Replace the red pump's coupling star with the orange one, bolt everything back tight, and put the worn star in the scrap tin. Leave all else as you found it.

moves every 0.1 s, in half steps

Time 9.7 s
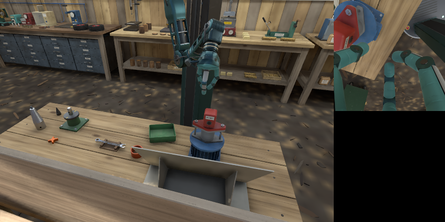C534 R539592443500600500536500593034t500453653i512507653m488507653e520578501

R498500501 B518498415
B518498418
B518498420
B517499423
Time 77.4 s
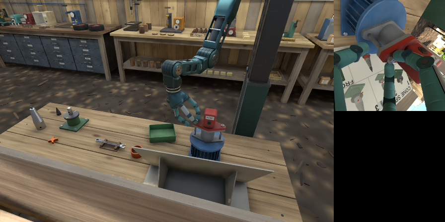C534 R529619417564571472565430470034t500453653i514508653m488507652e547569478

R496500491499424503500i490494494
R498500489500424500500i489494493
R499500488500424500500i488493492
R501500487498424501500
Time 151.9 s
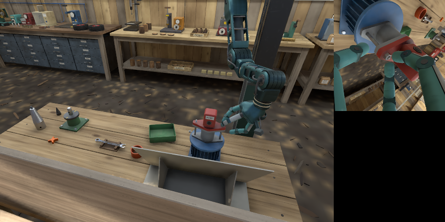C534 R560616407439571535438430536033t500454652i512507652m488507652e581565459

R487504492499614498500
R489510495499590498500
R497516499499544498500
R504516502500494500500
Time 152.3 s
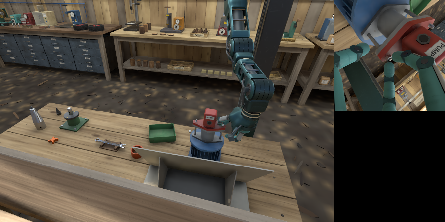C534 R558618406472572563471431566033t500454652i512507652m488507652e574551446

R509508506500452500500
R509504511500428500500
R509504513500422500500i499500500m502499500
R506502513500422500500
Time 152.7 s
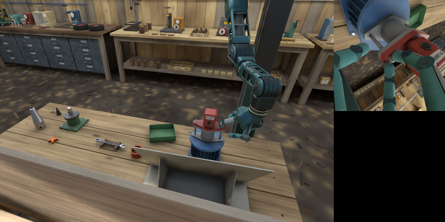C534 R560619407451572549449431551034t500454652i513508653m487508653e579561455

R503502512500422500500i497498500m503498500
R503502512501422502500i496498499m503498499
R502502513501422502500i495497498m504497498
R500502514503422501500i494497497m505497496
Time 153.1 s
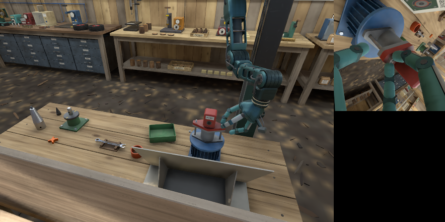C534 R560619408431572510429431511034t500454652i513507653m487507653e582572470

R497502514503422501500i494496496
R496502512500422500500
R496502512500420500500m505497497
R498496511501438502500m506497498
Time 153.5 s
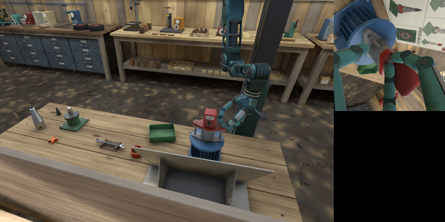C534 R560619409437572471434431471033t500454652i511507652m487507652e580579485

R499486506501470502500
R499484503i497498498m505497500
R500490500i504502502m497502502
hold
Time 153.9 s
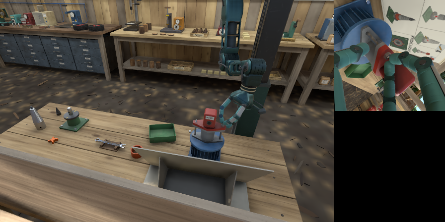C534 R560616410441572463439430462027t500454652i509505650m492505651e579580488

hold
hold
hold
hold
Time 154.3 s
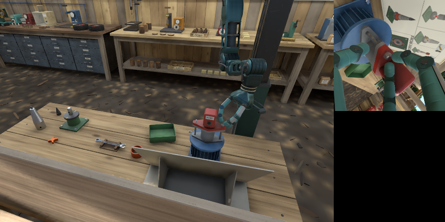C534 R560616410441572463439430462032t500454652i512507652m488507652e579580488

hold
hold
R503500493500546500500
R504500485500594500500
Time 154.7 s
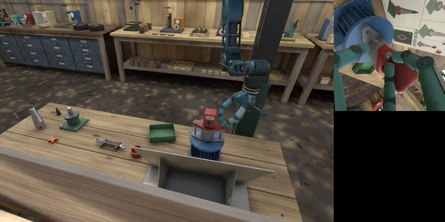C534 R560616410434572477432430477033t500454652i512507652m488507652e580579485

R506498479500614500500
R501500480502614499500
R495500482499616498500
R491500487499616498500
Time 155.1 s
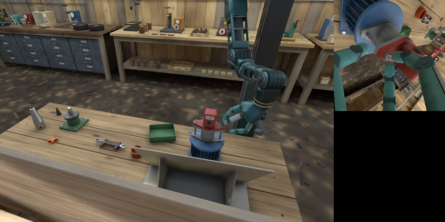C534 R560616407440572535438430536033t500454652i512507652m488507652e581566462

R489502491499614498500
R488506493499606498500
R493514497500566500500
R500518500500520500500
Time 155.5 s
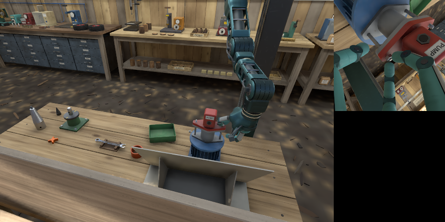C534 R559618406471571564470430565033t500454652i512507652m488507652e574551446

R506512506500472500500
R510504508497438499500
R511504512498424501500
R507502514500422500500m502499499
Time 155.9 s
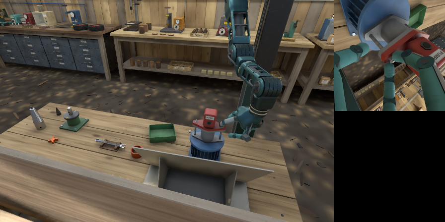C534 R560619407448572545446431548034t500454652i513508653m487507653e578559453

R504502514502422499500i498499500m503498499
R503502512503422501500
R503502512501422502500i495497499
R502502513501422502500m503498498
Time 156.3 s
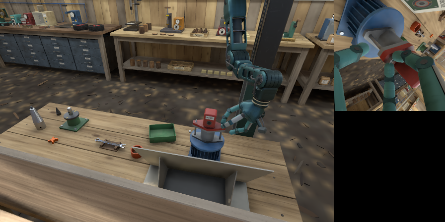C534 R560619408431572510429431511034t500454652i513507653m487507653e582570468

R500502514501420502500i494497497
R497502514500420500500
R493502512502422499500
R493500512503428501500
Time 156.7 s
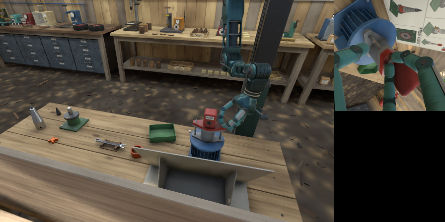C534 R560618409437572471434431471033t500454652i511507652m488507652e580578483

R496492508501454502500i501501500m501500501
R498484501501490502500i502501500
R501488494503544501500
R504494485500588500500
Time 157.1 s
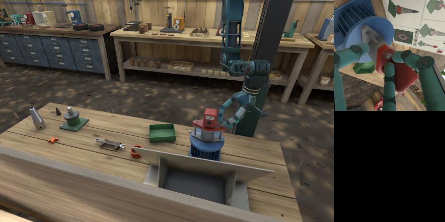C534 R560616409434572478432431477033t500454652i513507652m488507653e580578484

R506498479500610500500i500500501
R502500482500616500500i499500500
R496500486500616500500
R492500488499614498500
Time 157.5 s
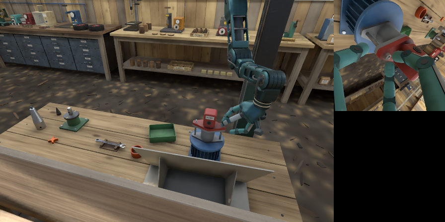C534 R560616407436571529435430530033t500454652i512507653m488507653e581566462

R489502491499614498500
R488508493499608498500
R493514497500566500500
R498516501500518500500
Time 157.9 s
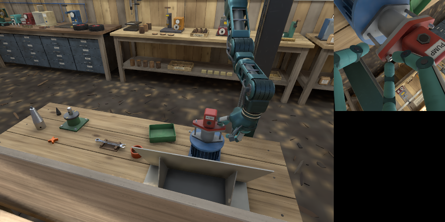C534 R559618406471571564470430565033t500454652i512507652m488507653e574551446

R506512506500470500500
R510506508499438498500m500500499
R511502512500424500500m501499498
R508502512500422500500
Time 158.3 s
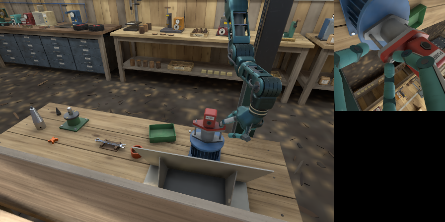C534 R560618407448572545446431547034t500454652i514508653m488507652e578559453

R506502513500422500500i497498499m502499498
R506502513500422500500i496498498
R502500513501422502500i495497498m503498500
R500500514501422502500i494497498m503498501
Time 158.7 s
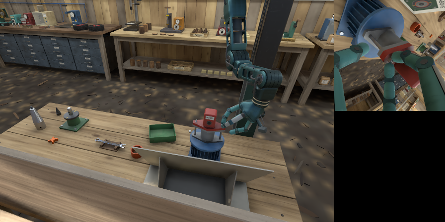C534 R560618408431572509429431511032t500454652i511506652m488507652e582571468

R499502513501422502500m505497500
R496504512503422501500i497498499m504498501
R494504513503422501500i498499499m504498500
R493502512502426499500
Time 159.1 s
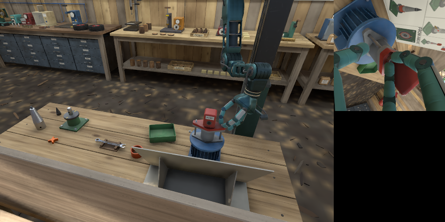C534 R560618410437572471434431471032t500454652i511506653m488507654e580578483

R497494507500454500500
R498486501501482502500
R500488500i502501500m497502499
Rm496502499
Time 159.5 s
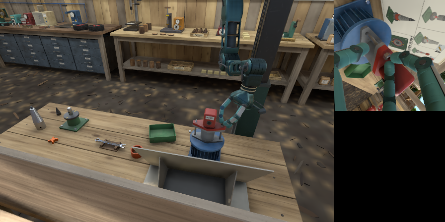C534 R560616410441572463439430462029t500454652i510506652m491505653e579580488

Rm497502499
hold
hold
hold
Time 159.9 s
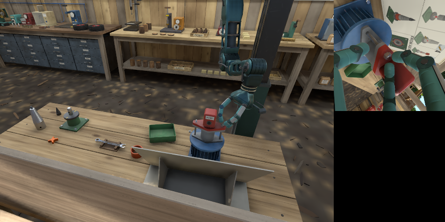C534 R560616410441572463439430462033t500454652i512507652m488507652e580580488

R502500492500548500500
R502500484500596500500
R503500479500614500500
R501500480500614500500
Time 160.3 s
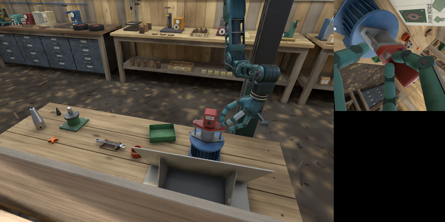C534 R560616408430571507429430507033t500454652i512507652m488507652e582574473

R496500483499614498500
R492500488499614498500
R489502491499616498500
R488506493499608498500
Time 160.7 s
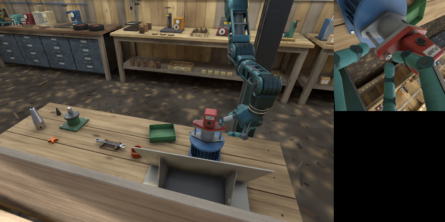C534 R559616406454572552453430554033t500454652i512507652m488507652e578558452

R493514497500568500500
R500518500500518500500
R506512506498470501500
R510504508497438499500m501499500
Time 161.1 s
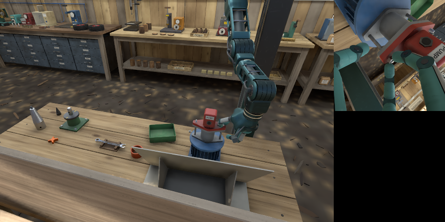C534 R559619406462572558461431561034t500454652i513507652m486508652e575553447

R511502512500424500500m503498500
R506502513500422500500i499499500m504498500
R504502514500422500500m504497500
R503502512501422502500i497498500
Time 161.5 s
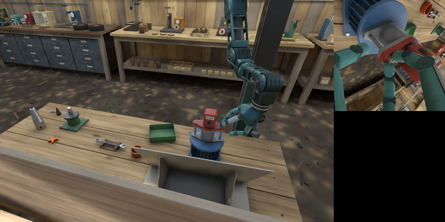C534 R560619407439573533437431535034t500454652i513508653m488507653e580566461

R502502513503422501500i496497500m504497499
R501502512503422501500i494497499m504498498
R499502513501422502500i494497498m504498497
R496504512500422500500
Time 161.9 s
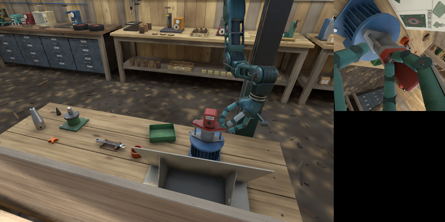C534 R560618409431572490429430491033t500454652i512507654m488507653e581575476

R494504513502422499500
R493500512501426502500
R496492508501452502500i500500498m500500499
R499484503503490501500i502501499m499500500
